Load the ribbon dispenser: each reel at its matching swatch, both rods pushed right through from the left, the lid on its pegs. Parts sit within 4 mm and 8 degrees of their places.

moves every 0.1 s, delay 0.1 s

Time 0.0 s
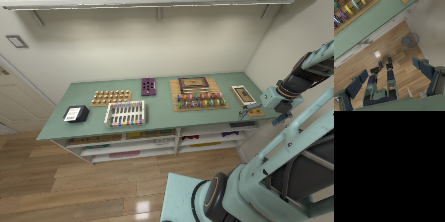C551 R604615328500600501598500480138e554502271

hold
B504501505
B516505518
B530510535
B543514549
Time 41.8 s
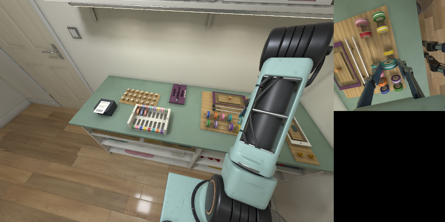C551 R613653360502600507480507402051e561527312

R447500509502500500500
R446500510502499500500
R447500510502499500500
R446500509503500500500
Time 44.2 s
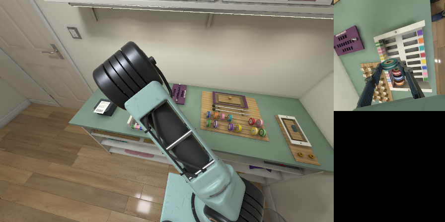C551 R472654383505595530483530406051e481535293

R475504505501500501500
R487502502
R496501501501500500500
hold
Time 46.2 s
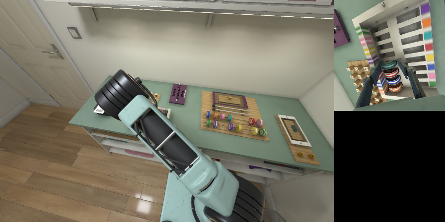C551 R465673384505595531482531407057e475549299

hold
hold
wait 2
R500484500
R501469500500500500509
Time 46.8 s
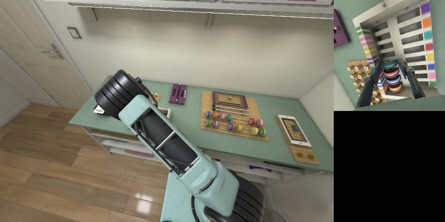C551 R465671384505595531483531407057e475547298

R508459499
R517458497498500500500
R532470495497500500500
R546486493497500500500
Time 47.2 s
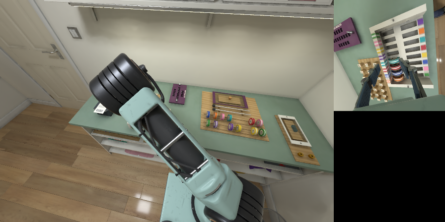C551 R473654383504596529483530406066e482535294

R551497492496500500500
R552500492496501500500
R553501491496501501500
R553501491495501501500
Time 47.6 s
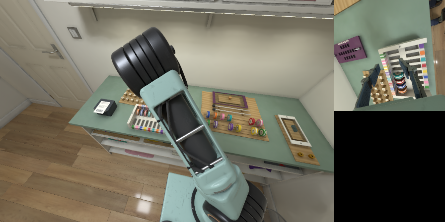C551 R496654380504597525482525405066e495527299

R553501492495501501500
R552501492495500500500
R551501491495500500500
R553500491495501501500
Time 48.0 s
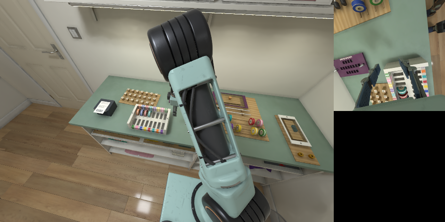C551 R520654377503598518481518403066e509523304

R552501492495501501500
R553501492495501501500
R551501492495500500500
R551501492495500500500
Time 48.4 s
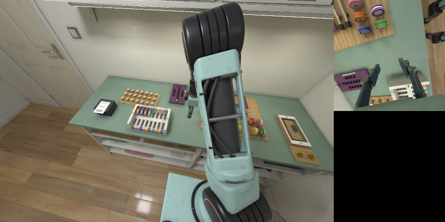C551 R543654373501599510480510403066e522522308

R552502492496501500500
R552504492496501501500
R552508491496501501500
R550512492497500500500
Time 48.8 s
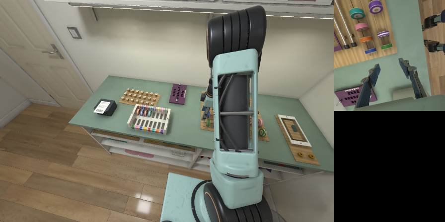C551 R566656370500600504479504402066e535525314

R547516492497500500500
R542517494497501500500
R532516495
R523513496
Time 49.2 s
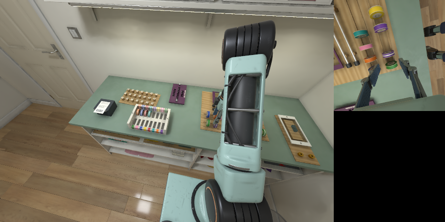C551 R584663367500600500479500402066e546531319

R512507498
hold
R499499500
hold
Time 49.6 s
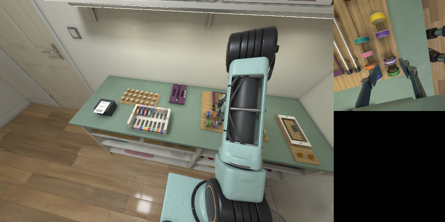C551 R587665367500600500479500402066e548533320

R500501500
R499510499500499500500
R498518498
R499521498
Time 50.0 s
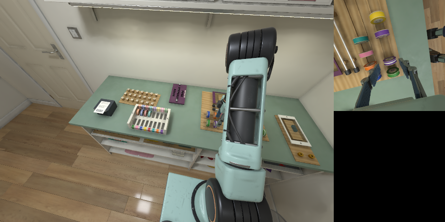C551 R587669367500600500480500402066e549535322

R499519499
R500513500
R500507500500500500460
R500502500500500500460
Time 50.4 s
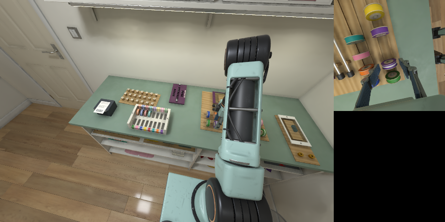C551 R586675366500600500479500402064e550538324

R500500500500500500460
R500499500500500500460
R500499500500500500490
R500500500500500500490
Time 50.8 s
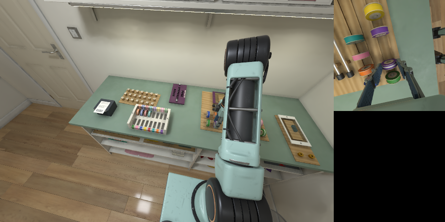C551 R586675366500600500479500402051e550538324

R500500500500500500490
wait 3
R500485500
R499468501
R492457501
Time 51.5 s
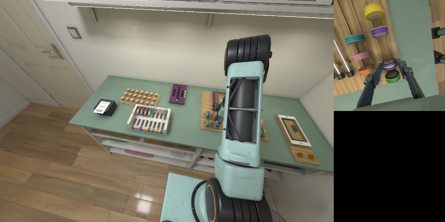C551 R586671366500600500480500402051e548534321

R483456503500500500500
R469465506501500499500
R455479507502500499500
R448492508503499499500
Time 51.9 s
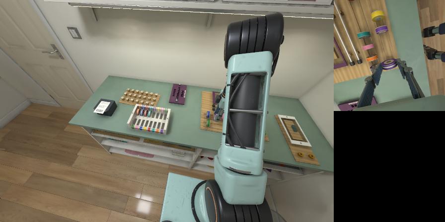C551 R576654368501600502479502402051e538524313

R447498509503499500500
R446500509504500500500
R447500508505500500500
R447500508505499500500
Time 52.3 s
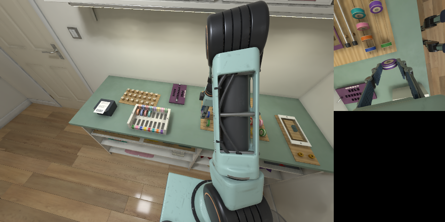C551 R552653371502600508480508402051e526521308

R446500509505499500500
R447501508505500499500
R447501508505500499500
R446500508505499499500
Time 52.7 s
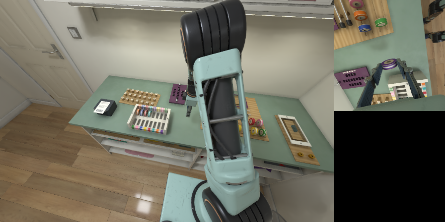C551 R528653375503599515481516403051e513521304

R446500509505499500500
R447500509506500500500
R447500509506500500500
R447501508505499499500
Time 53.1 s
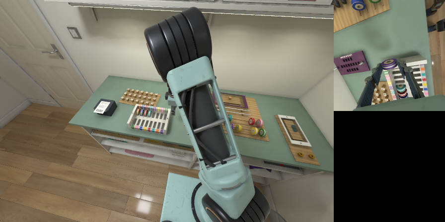C551 R505653378503597523481523405051e499524299

R447502508504499499500
R450504508504500499500
R454505508504500500500
R464504506
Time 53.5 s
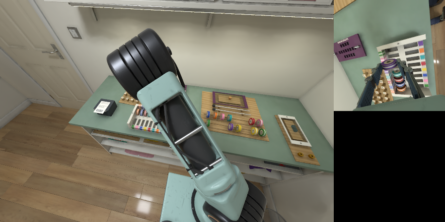C551 R482654381505596529482529406051e485532295

R475503504502499500500
R487502502
hold
hold
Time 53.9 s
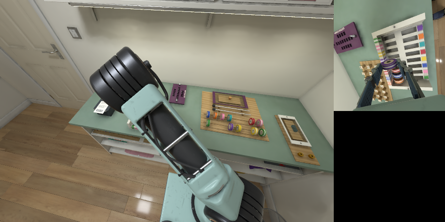C551 R473655383505595531483532407051e482535293

hold
R500507501
R500516501
R500523501
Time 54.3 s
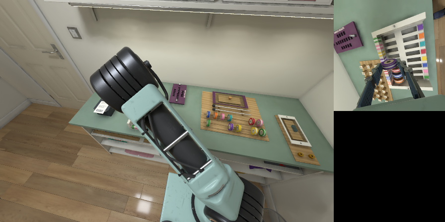C551 R473657383505595531483531407051e481536295

R500525500
R500520499
R500515499
R500512499
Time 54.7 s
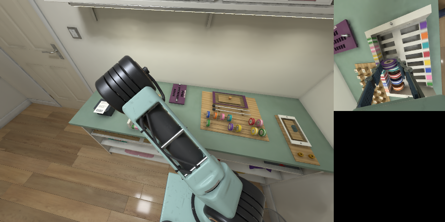C551 R473667383505595531483531407051e479541298

R500511500
R500509501
R500508501
R500506501
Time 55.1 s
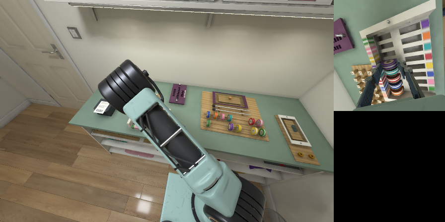C551 R473672383505595531483531407051e479544300

R500504501500500500510
R500501500500500500506
hold
hold
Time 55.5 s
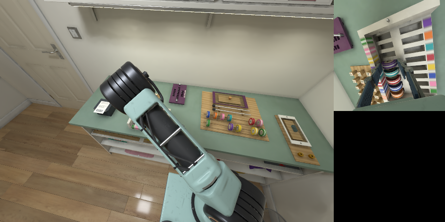C551 R473673383505595531483531407057e479545300

R500499501
hold
hold
hold
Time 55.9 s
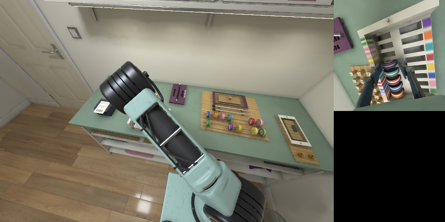C551 R473673383505595531483531407057e479545300

hold
R500485500
R501470500500500500509
R507459499
R517459497
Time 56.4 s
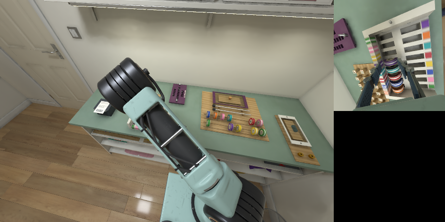C551 R473664383504595531483532407062e481537296

R531471494499500500500
R544487491498501500500
R551496490
R552499490498500500500
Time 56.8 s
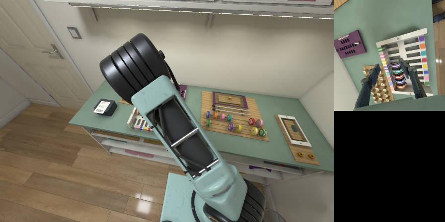C551 R489653380504595530482530406066e492527295

R552500490498500500500
R552501490497500500500
R551501490
R552501490498501500500
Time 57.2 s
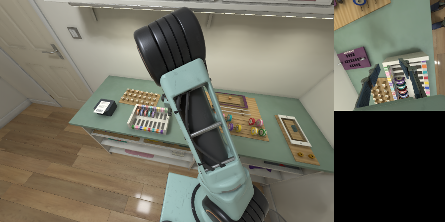C551 R512654376504596527482528406066e507520299

R551500490497501500500
R551500490
R552501490498500500500
R551501490497501501500
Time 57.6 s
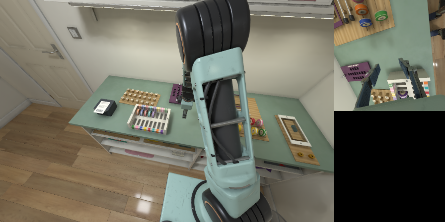C551 R535654372504597525482525405066e522517302

R551500490
R552500490498500500500
R551500490497500500500
R552501490
